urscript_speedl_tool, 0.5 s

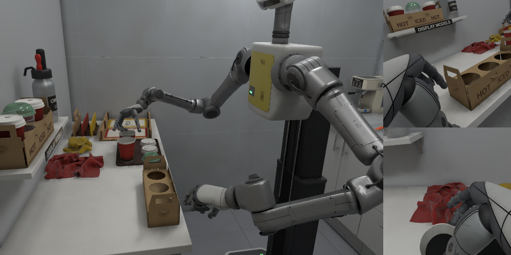R -312 490 1429, 2 77 -64, -100 0 -3, 88, tips 9 -10 133, 23 112 134, 5 77 129, -13 60 120. L 36 542 827, -27 85 45, 92 37 -15, 47, tips 12 -8 134, 16 -94 136, 6 -47 81, -11 -36 72. Base. Camera 1505, 1 31 95, 100 -2 0

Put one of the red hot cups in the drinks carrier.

speedl(in_tool([0.000, 0.000, 0.000, 0.00, 0.00, 0.00]), a=5) # right
rq_move(0) # right
set_thumb([0.000, 0.000, 0.000]) # right
set_index([0.000, 0.000, 0.000]) # right
set_middle([0.001, 0.016, -0.002]) # right
set_ring([0.004, 0.041, -0.003]) # right
speedl(in_tool([0.000, 0.000, 0.000, 0.00, 0.00, 0.00]), a=5) # left
rq_move(140) # left
set_thumb([0.000, 0.000, 0.000]) # left
set_index([0.000, 0.000, 0.000]) # left
set_middle([0.000, 0.000, 0.000]) # left
set_ring([0.000, 0.000, 0.000]) # left
set_base([0.000, 0.000, 0.000])
